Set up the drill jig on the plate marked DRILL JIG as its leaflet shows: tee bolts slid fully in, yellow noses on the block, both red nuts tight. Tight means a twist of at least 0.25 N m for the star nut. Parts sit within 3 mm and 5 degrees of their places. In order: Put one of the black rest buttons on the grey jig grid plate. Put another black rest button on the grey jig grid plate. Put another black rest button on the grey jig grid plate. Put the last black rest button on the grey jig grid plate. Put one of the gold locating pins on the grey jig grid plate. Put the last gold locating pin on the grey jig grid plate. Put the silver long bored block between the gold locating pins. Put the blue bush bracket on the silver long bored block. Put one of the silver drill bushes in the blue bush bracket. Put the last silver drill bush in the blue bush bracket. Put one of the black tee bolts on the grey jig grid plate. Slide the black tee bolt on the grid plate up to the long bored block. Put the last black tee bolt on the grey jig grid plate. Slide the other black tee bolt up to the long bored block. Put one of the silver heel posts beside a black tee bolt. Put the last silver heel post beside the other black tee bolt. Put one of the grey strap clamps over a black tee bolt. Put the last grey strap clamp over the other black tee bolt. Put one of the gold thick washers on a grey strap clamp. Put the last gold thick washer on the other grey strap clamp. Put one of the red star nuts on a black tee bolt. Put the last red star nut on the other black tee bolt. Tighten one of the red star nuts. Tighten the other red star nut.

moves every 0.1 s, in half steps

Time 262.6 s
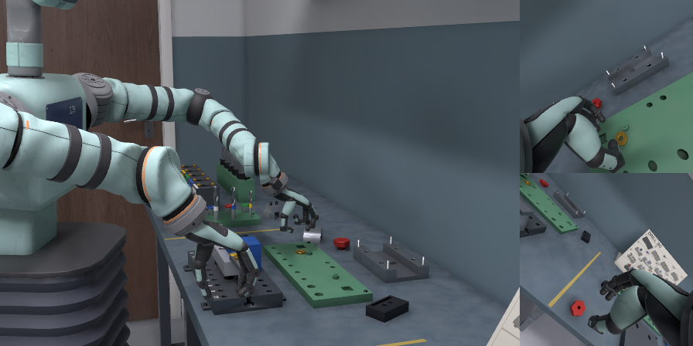C511 R486585460500600500598500519036t513515605i520563606m505564605e406516415 L523608600503599484413495451021t514484591i514437591m505463562e460537653

L504558507
L497536499
hold
hold
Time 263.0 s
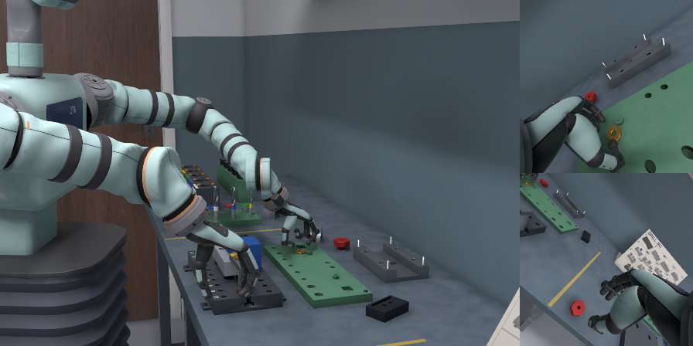C511 R486585460500600500598500519036t513515605i520563606m505564605e406516415 L523615600504599484413495450021t514484591i514437591m505463562e460542651

hold
L498498501
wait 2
L500498500
hold
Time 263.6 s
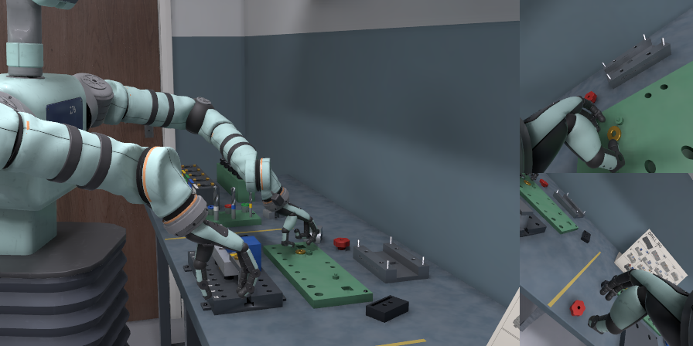C511 R486585460500600500598500519036t513515605i520563606m505564605e406516415 L523615600504599484413495450021t514484591i514437591m505463562e460543651

hold
hold
L498506501
L496516500
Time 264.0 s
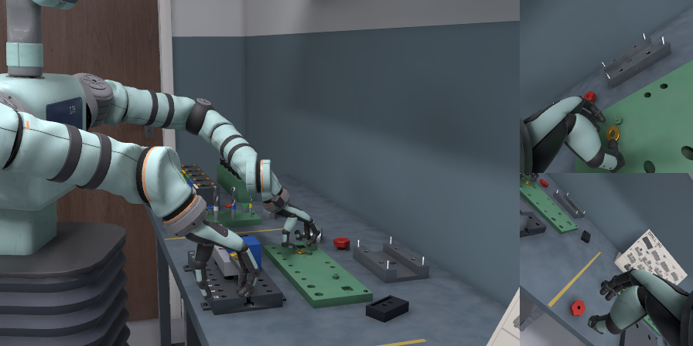C511 R486585460500600500598500519036t513515605i520563606m505564605e406516415 L523617600504599484413495451021t514484591i514437591m505463562e460543651

L496518500
L498514501
hold
hold
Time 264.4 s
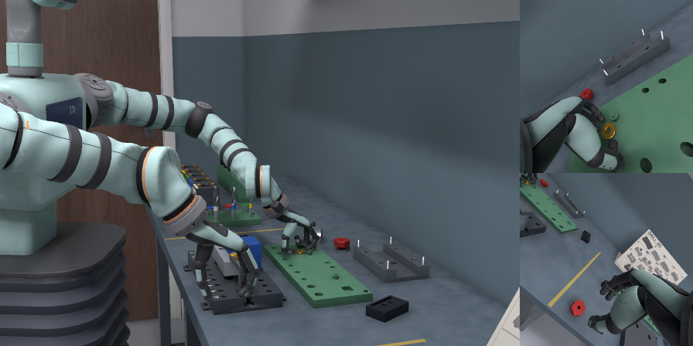C511 R486585460500600500598500519036t513515605i520563606m505564605e406516415 L523619600504599484413496450021t514484591i514437591m505463562e460545650

L498500501499498498500t500497500i500502501
Lt501495500i501504501
L496500500500500500500i501504501
L496500500i500505501
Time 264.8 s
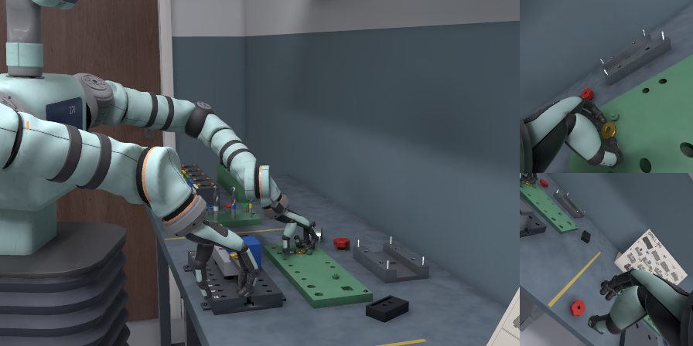C511 R486585460500600500598500519036t513515605i520563606m505564605e406516415 L523619600505599484414496450015t514480591i515441591m505463562e460545650

Lt500498500i500505501
Lt500498500i500505500
Lt500498500i501505500
Lt500499500i500501500
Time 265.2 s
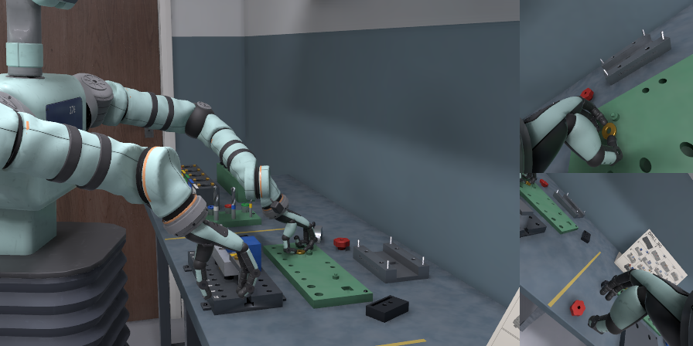C511 R486585460500600500598500519036t513515605i520563606m505564605e406516415 L523619600505599484414496450011t514478591i515446591m506463562e460545650

Lt500499499i500501499
Lt500498499i500503499m500500497
L498496501
L498482501t500497499i500504499
